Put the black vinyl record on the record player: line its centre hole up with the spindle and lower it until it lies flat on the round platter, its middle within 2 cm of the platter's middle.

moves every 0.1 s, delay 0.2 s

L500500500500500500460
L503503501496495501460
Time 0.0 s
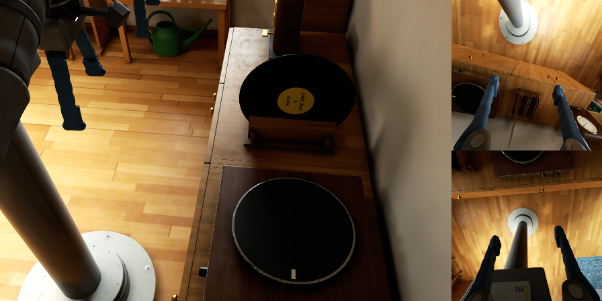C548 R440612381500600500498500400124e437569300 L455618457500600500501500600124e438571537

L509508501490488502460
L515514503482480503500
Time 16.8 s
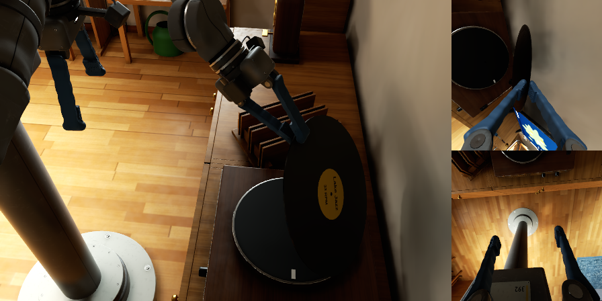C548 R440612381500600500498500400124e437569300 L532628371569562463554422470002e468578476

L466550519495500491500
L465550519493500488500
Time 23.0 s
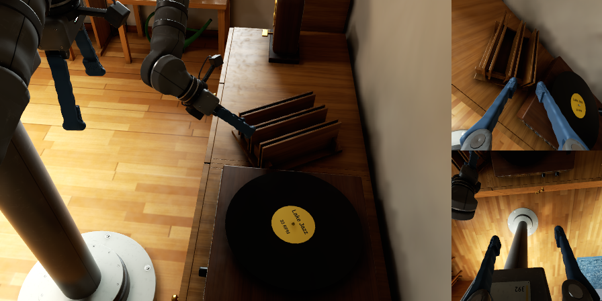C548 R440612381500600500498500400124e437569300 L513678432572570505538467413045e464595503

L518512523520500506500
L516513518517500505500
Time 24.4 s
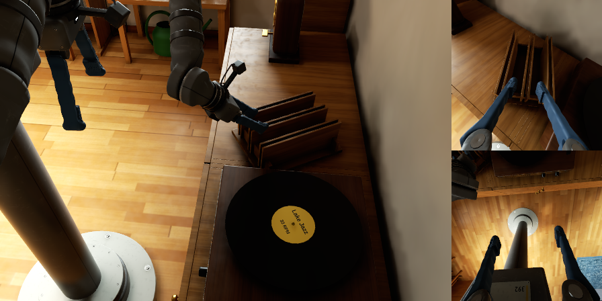C548 R440612381500600500498500400124e437569300 L521684443565570528540500408045e467593494

hold
L506511503
L512521505e501512497
L517530507
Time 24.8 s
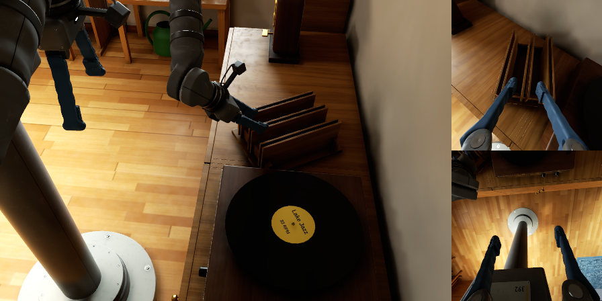C548 R440612381500600500498500400124e437569300 L521684443565570528540500408045e467593494

L517530507
L514525506
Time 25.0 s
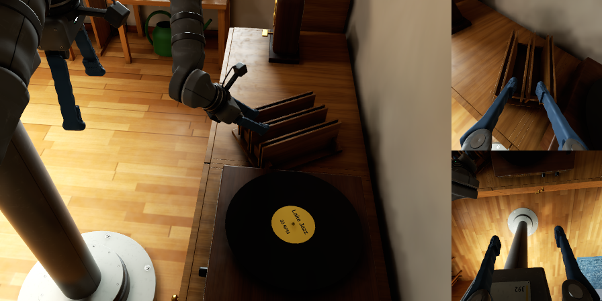C548 R440612381500600500498500400124e437569300 L523686444565570528540500408045e467595494

L510517504
L506509502
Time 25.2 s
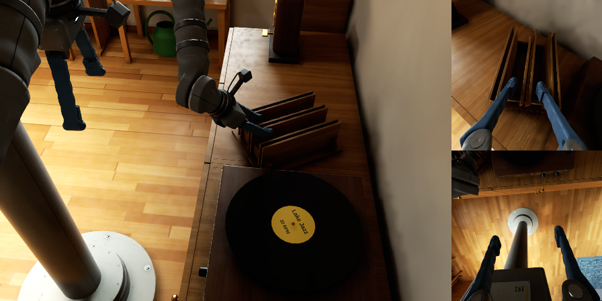C548 R440612381500600500498500400124e437569300 L525692445565570529540500408045e467598493

hold
hold
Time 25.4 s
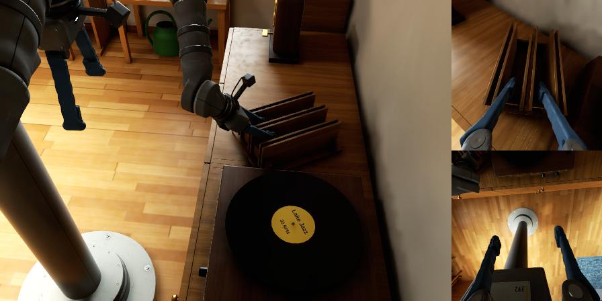C548 R440612381500600500498500400124e437569300 L528695446565570529540500408045e467600493

L500501500500500500467
hold
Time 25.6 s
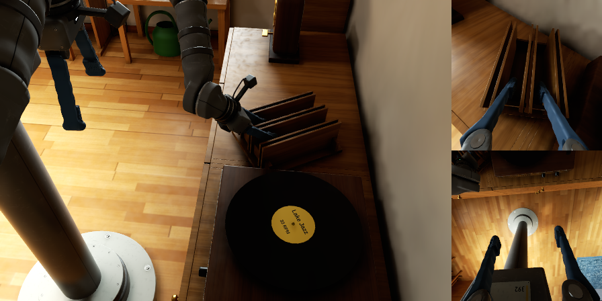C548 R440612381500600500498500400124e437569300 L528696446565570528540500408045e467601492

hold
hold
hold
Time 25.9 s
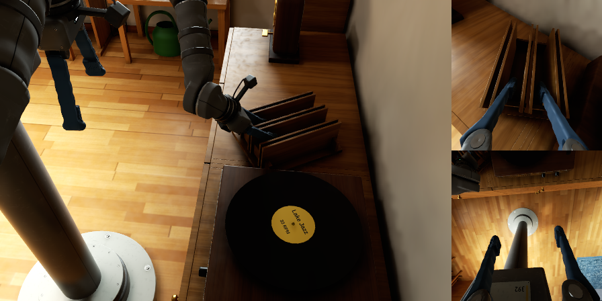C548 R440612381500600500498500400124e437569300 L528696446565570528540500408045e467601492

hold
hold
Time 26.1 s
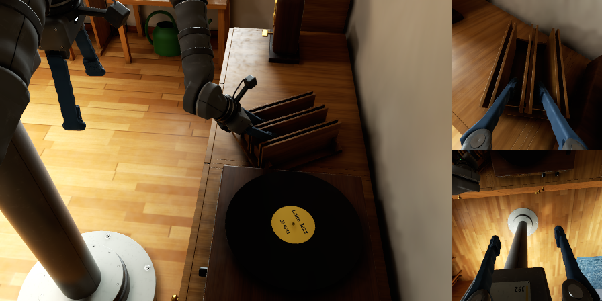C548 R440612381500600500498500400124e437569300 L528696446565570528540500408030e467601492

hold
L500500501
L500500505500503501500
L500500511500506501500e494502522
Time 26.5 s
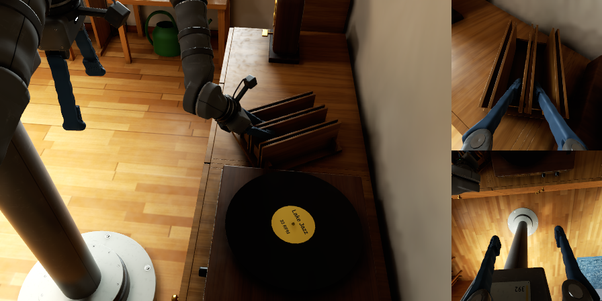C548 R440612381500600500498500400124e437569300 L528696446565570528540500408020e467601492

L501500519500511500500e488505539
L502500527500515500500e484504548
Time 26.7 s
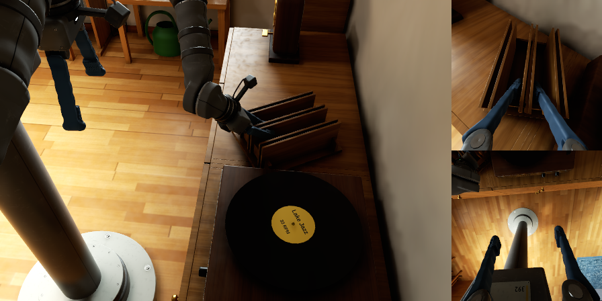C548 R440612381500600500498500400124e436569300 L528696446565571527539500408021e467601493

L503499532500518500500e480499552
L504499534501519500500e476498554
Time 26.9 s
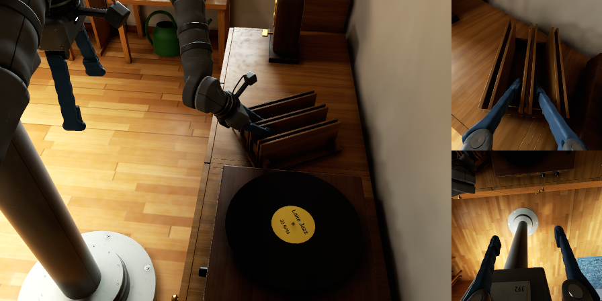C548 R440612381500600500498500400124e436569300 L528696449567571523533499406021e465602498

L505499535501520500500e472501554
L505498534501520499500
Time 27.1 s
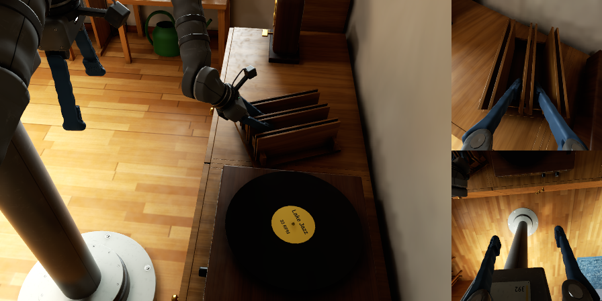C548 R440612381500600500498500400124e437569300 L529697454568571515523499403021e462602506

L505498533501519499500
L504498530501518499500e473496539
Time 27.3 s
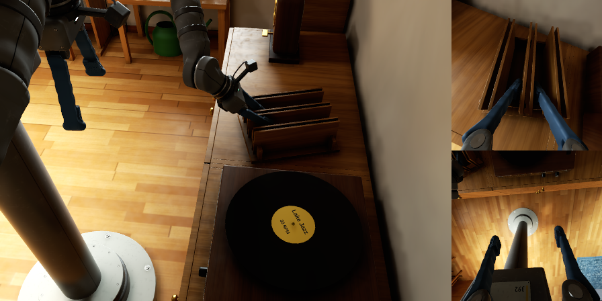C548 R440612381500600500498500400124e436569300 L529697460570571508513499401021e458602515

L504498524501514500500e477499531
L503497519501511499500e481502524
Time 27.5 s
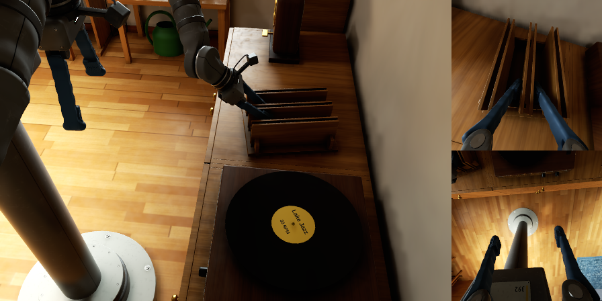C548 R440612381500600500498500400124e436569300 L530697465570571500502499400021e453602523

L502497512501507499500e487502515
hold
